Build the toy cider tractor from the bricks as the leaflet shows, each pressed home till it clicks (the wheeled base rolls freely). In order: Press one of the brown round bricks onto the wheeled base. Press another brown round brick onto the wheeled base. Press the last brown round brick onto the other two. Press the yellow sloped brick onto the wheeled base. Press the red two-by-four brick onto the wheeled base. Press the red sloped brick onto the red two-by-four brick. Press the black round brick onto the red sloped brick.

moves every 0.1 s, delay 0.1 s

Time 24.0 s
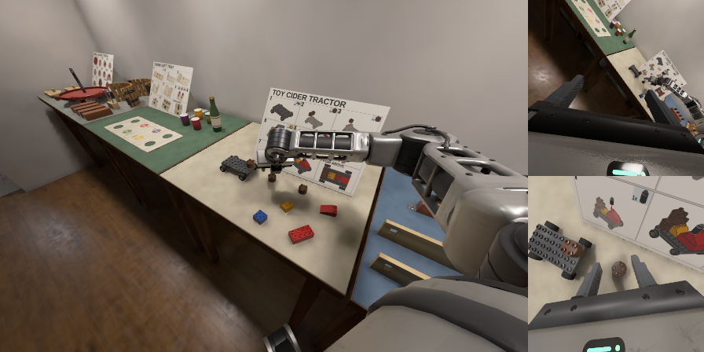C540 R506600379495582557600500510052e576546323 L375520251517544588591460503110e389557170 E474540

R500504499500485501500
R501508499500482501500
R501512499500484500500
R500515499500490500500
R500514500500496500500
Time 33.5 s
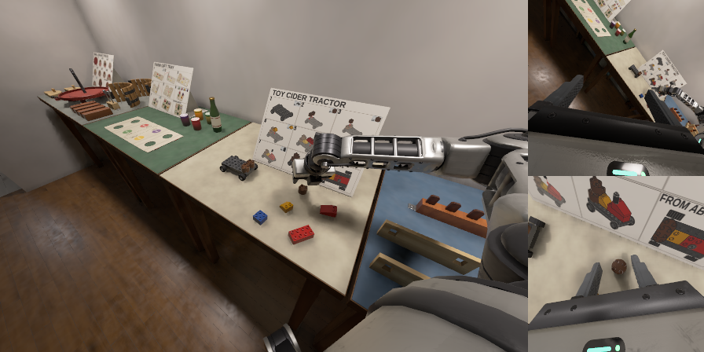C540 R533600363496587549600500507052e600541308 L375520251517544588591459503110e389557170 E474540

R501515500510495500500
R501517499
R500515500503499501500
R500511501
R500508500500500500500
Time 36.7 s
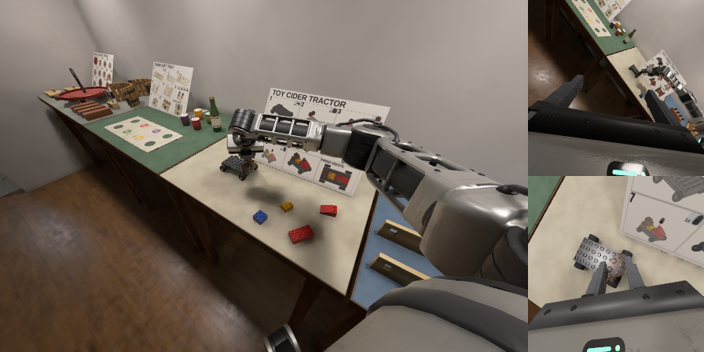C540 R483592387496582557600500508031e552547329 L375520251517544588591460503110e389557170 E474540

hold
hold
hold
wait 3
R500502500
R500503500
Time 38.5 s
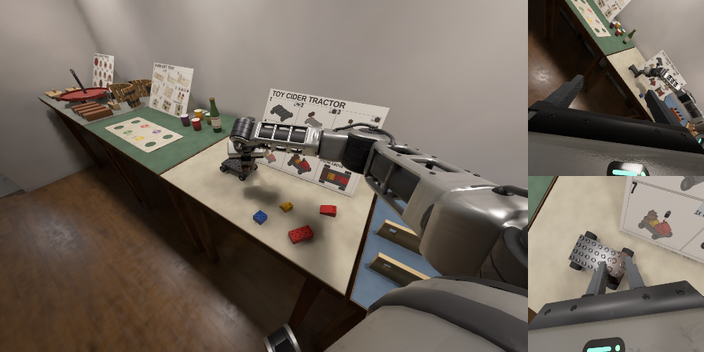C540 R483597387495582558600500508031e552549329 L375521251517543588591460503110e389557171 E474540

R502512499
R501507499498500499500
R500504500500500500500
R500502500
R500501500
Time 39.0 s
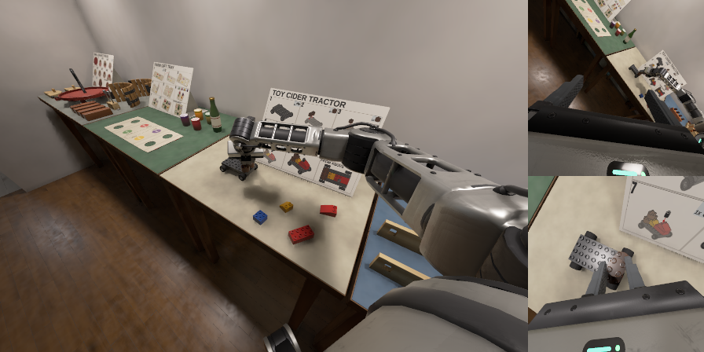C540 R483596387495582558600500508031e552548328 L375521251517544588591459503110e389557170 E474540

hold
hold
R500501500500500500510
hold
hold
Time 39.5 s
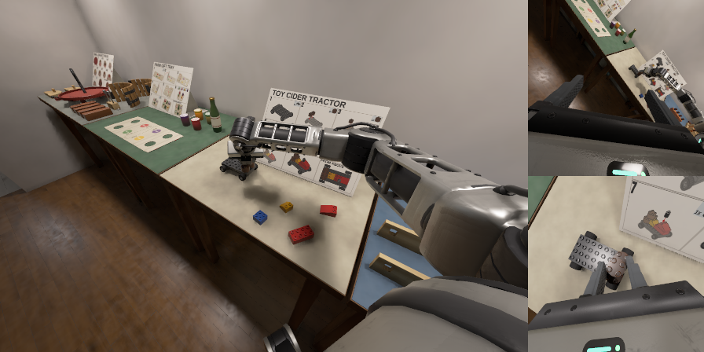C540 R483597387495582557600500508041e552548328 L375520251517544588591459503110e389557170 E474540

hold
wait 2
R501487499500499500500
R503476496500498500500
R513477483499494500500
R525487467498489500500
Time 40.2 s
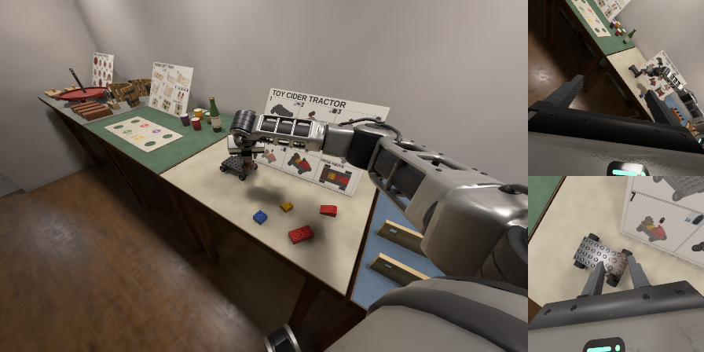C540 R484590385494582557599500511041e554546329 L375521251517544588591459503110e389557170 E474540

R532496459497486499500
R533503457497485499511
R533508457497486499500
R533511457497486499500
R533512457497486499500
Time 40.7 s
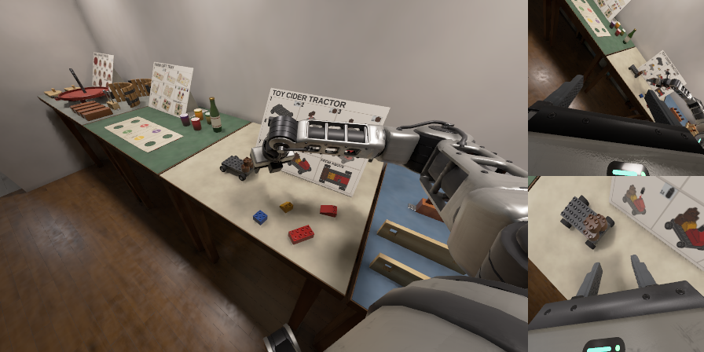C540 R501590363481584551594500535052e580544322 L375520251517544588591459503110e389557170 E474540

R531513458497486499500
R526515464497488499500
R520516473498490499500
R512515484499494499500
R505513493499497500500
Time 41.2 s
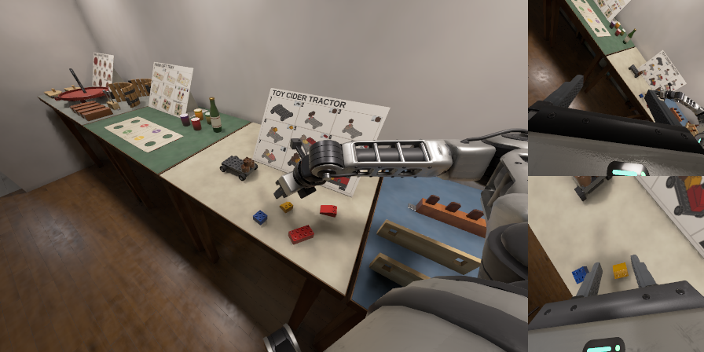C540 R515597345472586542583500555052e600541308 L375520251517544588591459503110e389557170 E474540

R501509498
hold
R500501501
hold
R500500500
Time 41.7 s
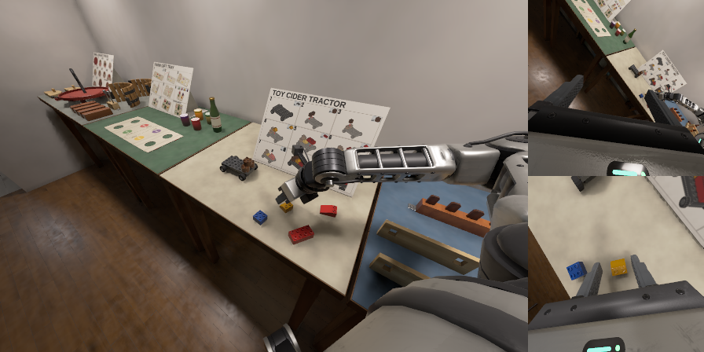C540 R516600344471586541583500556052e601541307 L375521251517544588591459503110e389557170 E474540

hold
R500501500
R501507499500499499500
R501514498500498499500
R500517499
R500516500e498502502
R500512500
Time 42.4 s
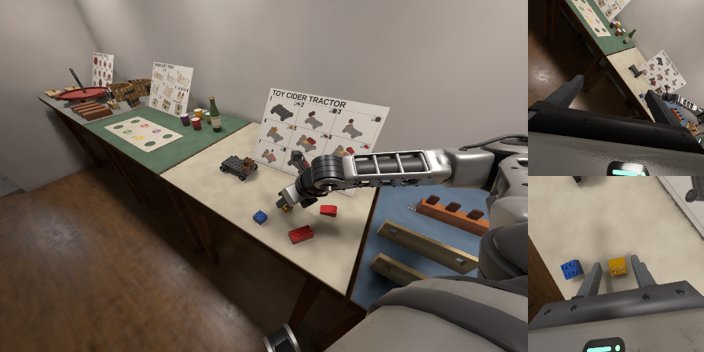C540 R516605343471587541582500558052e601543307 L375520251517544588591459503110e389557170 E474540

R500507500
R500505500
hold
R500501500
R500500500500500500460
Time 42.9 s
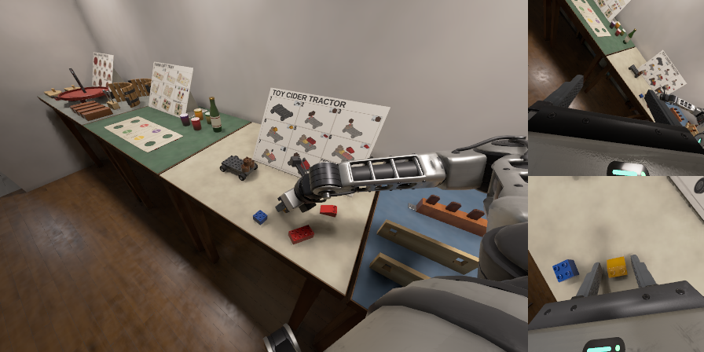C540 R516609343471587541582500558052e600543308 L375520251517544588591459503110e389557170 E474540

R500500500500500500460
R500500500500500500460
hold
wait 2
R499487501500499500500
R496474504500497500500
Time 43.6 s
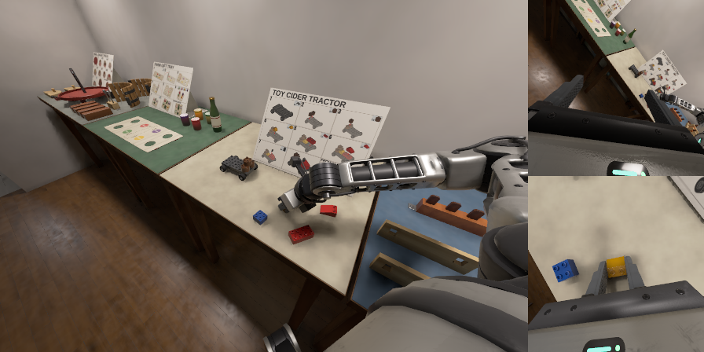C540 R516609343471587541582500558030e600543308 L375520251517544588591459503110e389557170 E474540

R488467514500495500500
R478466526500493500500
R470472534500491500500
R467479538500491500500
R466484539501492500500e466499524
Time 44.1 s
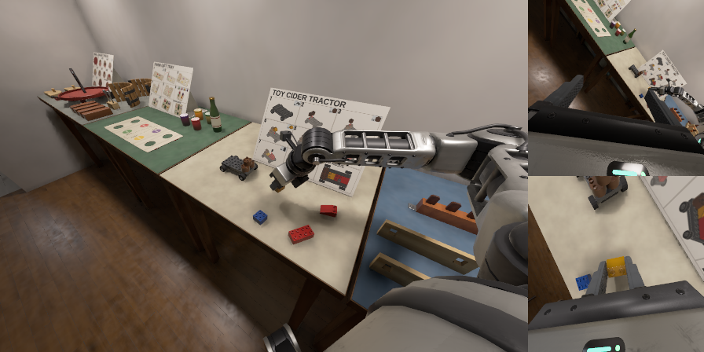C540 R507594353467587537575500566030e595541313 L375520251517544588591460503110e389557170 E474540

R465487540501492500500
R465489541500492500500
R465491541500491500500
R465493541501491500500
R466496540501492500500
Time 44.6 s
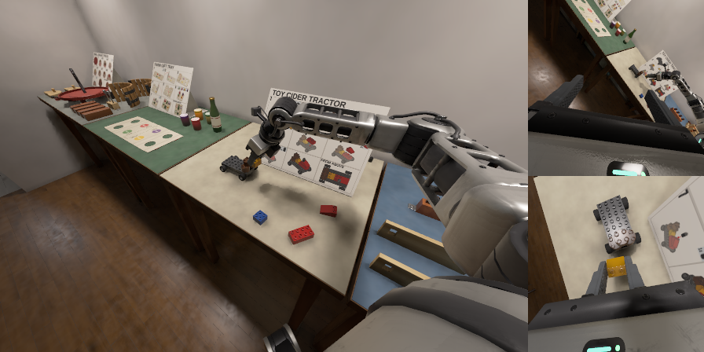C540 R488587375462587531563500578030e573542325 L375520251517544588591460503110e389557170 E474540

R472502533501494500500
R481507524501495500500
R491509513
R497510504
R500507501
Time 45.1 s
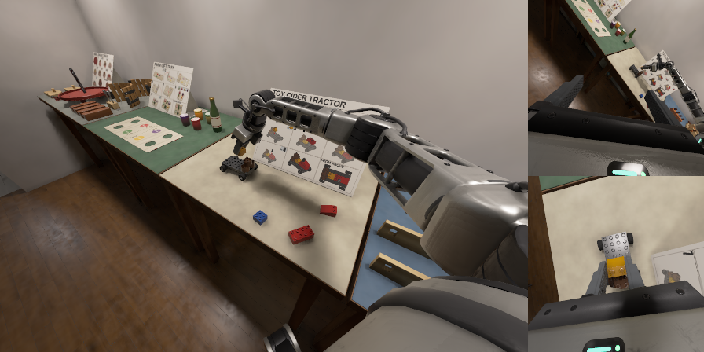C540 R475587390458587527554500584030e553542329 L375521251517544588591460503110e389557170 E474540

R501504500
hold
hold
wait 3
R500502500
R500505500
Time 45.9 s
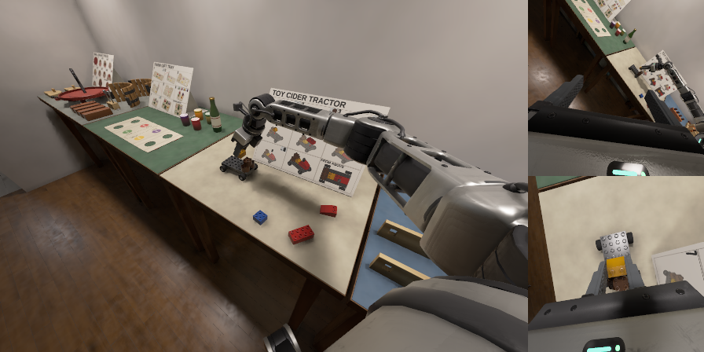C540 R475590390459587527554499584030e553543329 L375520251517544588591459503110e389557170 E474540

R500511500
R500516500
R501518500
R501516500
R501513499
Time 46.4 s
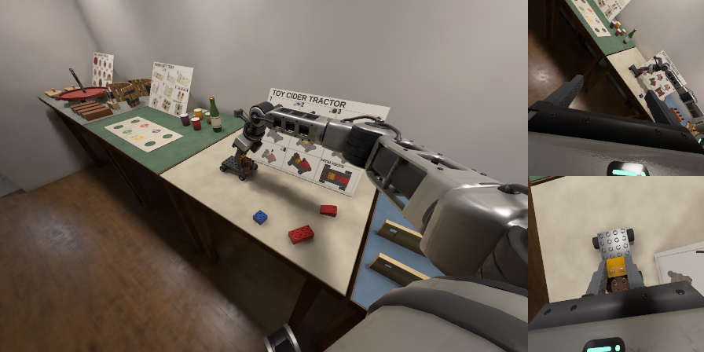C540 R475596390459587527554499584030e553546329 L375520251517544588591459503110e389557170 E474540

R500508499
R500505500
R500506500
R501509500499500500500
R502514499498500499500
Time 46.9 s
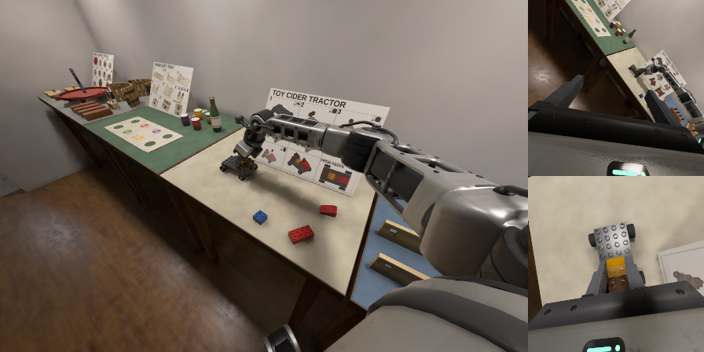C540 R475601390458587528554499584030e553548328 L375520251517544588591459503110e389557170 E474540

R503517498498500498500
R503518498498500497500
hold
hold
R502513499498500498500
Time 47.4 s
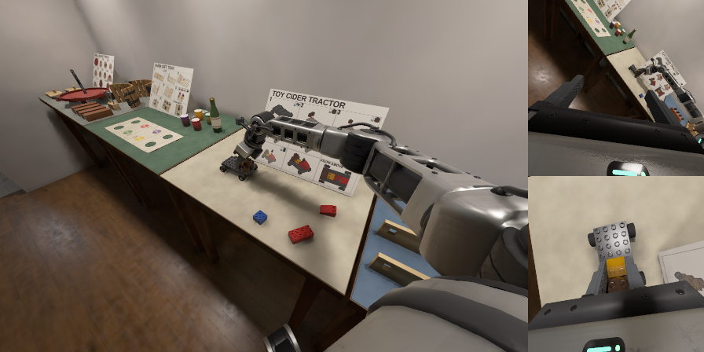C540 R475602391458586527554500584030e552549329 L375521251517543588591460503110e389557171 E474540

R502507499499500499500
R501504499
R500501500500500499500
hold
hold
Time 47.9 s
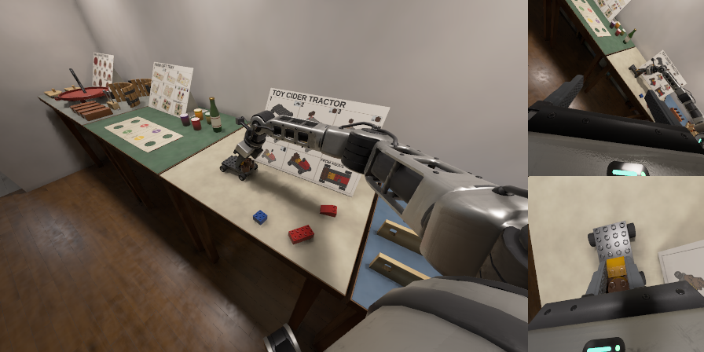C540 R475601390458587527554500584030e553548328 L375520251517544588591459503110e389557170 E474540

hold
R500501500500500500511
hold
hold
hold
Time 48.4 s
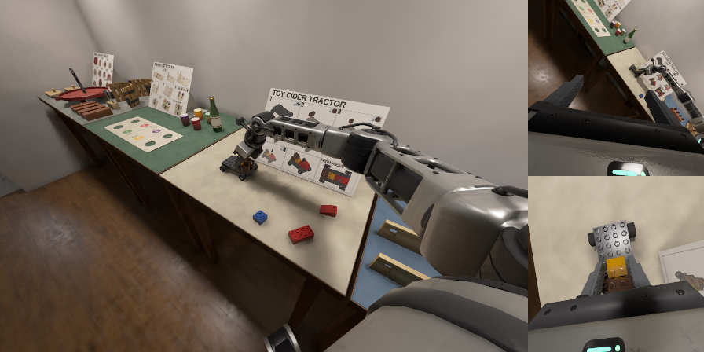C540 R475602390458587527554500584041e553549328 L375520251517544588591459503110e389557170 E474540

hold
hold
R500487500
R501473499
R504461495500496500500
R507457489500492500500
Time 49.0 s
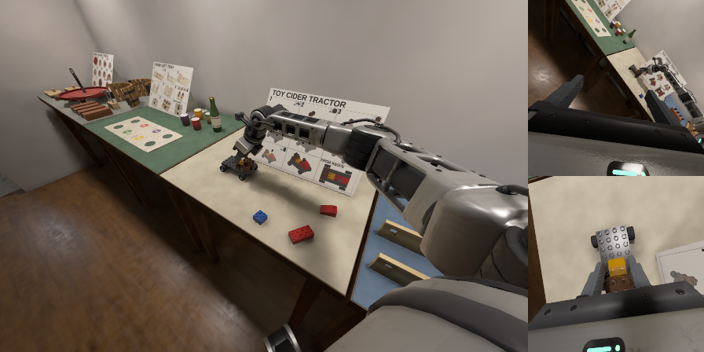C540 R475596390458586527554500584041e554546329 L375520251517544588591459503110e389557170 E474540

R515465476500488500500
R523478464499486500511
R528490458499485500500
R529497455500485500500e546496485
R530503454500485500500
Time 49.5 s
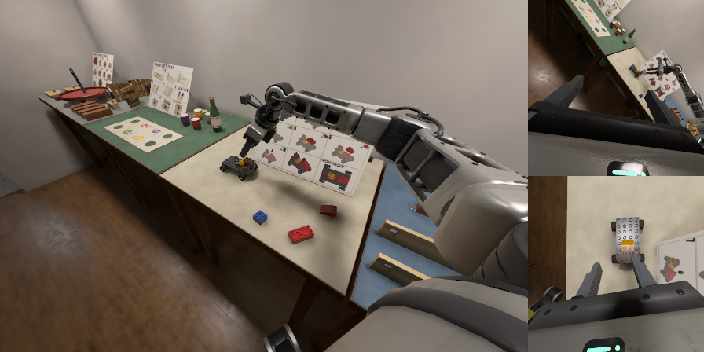C540 R485580376453586518535500594052e570541326 L375520251517544588591459503110e389557170 E474540

R530505454499485500500
R529507454499485499500
R529507454499485499500
R530507453499484500500
R530507453499484500500
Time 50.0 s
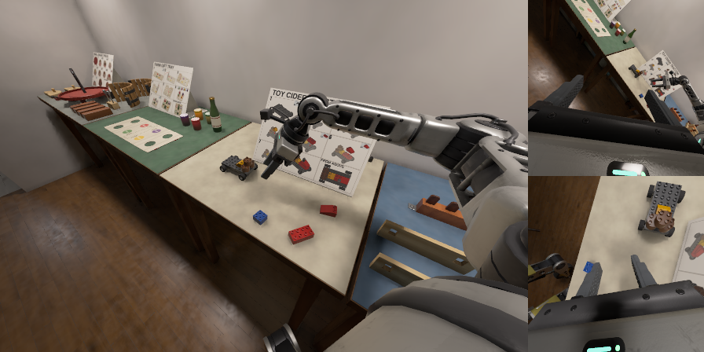C540 R501582351450587505508499600052e592539315 L375520251517544588591459503110e389557170 E474540

R529509454499485500500
R529511455499485500500
R528516456499485500500
R526521459499485500500
R520525469499487500500
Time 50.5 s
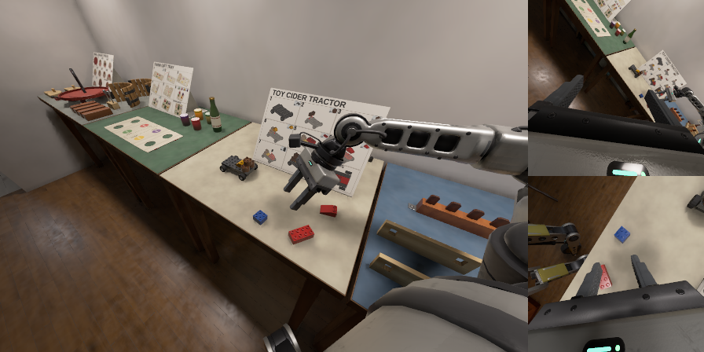C540 R517587326451587491479499598052e609535299 L375520251517544588591459503110e389557170 E474540

R512526481499490500500
R506522491499494500500
R502516497500497499500
R500509499
R500503501500500500500
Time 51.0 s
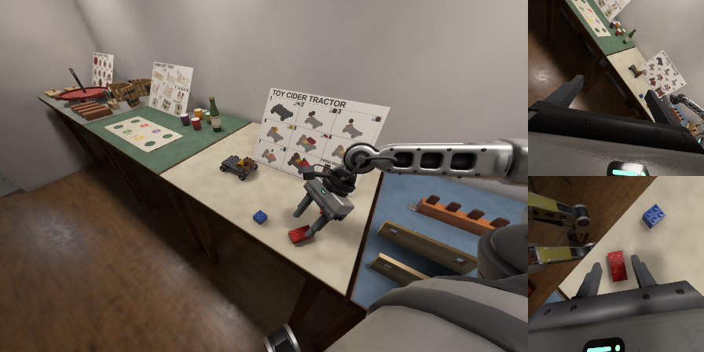C540 R523599317453587482464500593052e612534295 L375520251517544588591459503110e389557170 E474540

hold
R500500500
hold
hold
R500508499
R500515498499501500500
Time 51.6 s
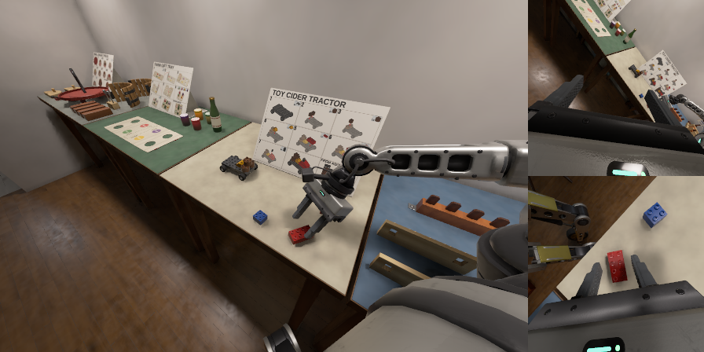C540 R523600317453587483464499593052e611534295 L375520251517544588591459503110e389557170 E474540

R501517499
R501515500
R500512500
R500508500
R500505500
